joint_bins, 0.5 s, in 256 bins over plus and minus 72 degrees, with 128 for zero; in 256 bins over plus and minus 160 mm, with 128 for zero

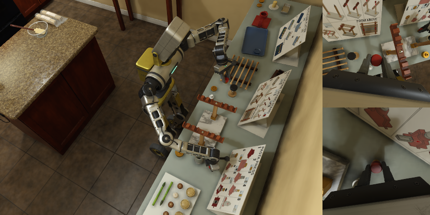R joints 62 40 -72 59 -108 78 -25, 538 -333 30, 0 0 -100, 68 -73 0, 31. L joints 103 51 -82 125 -92 84 50, 413 135 324, 38 -18 -91, -43 -90 0, 31. Torso joints 459. Base. Camera 633 -856 1572, -33 42 -84, 87 49 -10

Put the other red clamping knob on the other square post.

141 137 130 145 133 146 109 0 122 105 126 122 121 122 127 0 128 128 128 128
